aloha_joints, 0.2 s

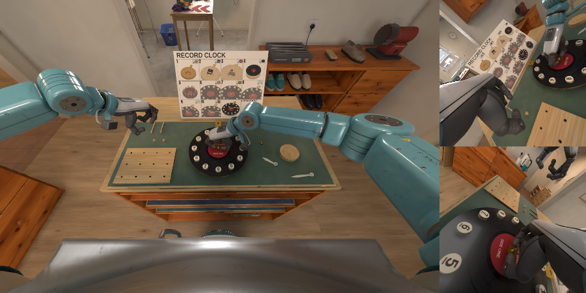R joints 73 23 -92 85 80 -43 -15, 472 5 39, 0 -1 -100, 26 97 -1, 10, tips 18 29 106, 18 64 108, 6 44 68. L joints 77 68 -76 120 67 -57 27, 466 246 176, 0 0 -100, -87 49 0, 15, tips 17 -26 106, 17 -68 108, 6 -44 74. Torso joints 366. Base. Head 0 55. Camera 121 0 551, 57 0 -82, 0 -100 0
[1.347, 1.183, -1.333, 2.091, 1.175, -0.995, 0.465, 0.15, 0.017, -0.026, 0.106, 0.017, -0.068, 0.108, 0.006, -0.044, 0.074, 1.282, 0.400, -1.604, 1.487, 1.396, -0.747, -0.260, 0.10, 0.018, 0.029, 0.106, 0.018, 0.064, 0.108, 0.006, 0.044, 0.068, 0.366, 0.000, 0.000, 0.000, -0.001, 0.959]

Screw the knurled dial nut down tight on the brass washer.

[1.350, 1.183, -1.331, 2.092, 1.176, -0.997, 0.466, 0.16, 0.017, -0.026, 0.106, 0.017, -0.068, 0.108, 0.006, -0.044, 0.074, 1.230, 0.428, -1.578, 1.635, 0.943, -0.806, 0.378, 0.00, 0.018, 0.036, 0.103, 0.019, 0.055, 0.104, 0.006, 0.044, 0.066, 0.365, 0.000, 0.000, 0.000, -0.004, 0.960]
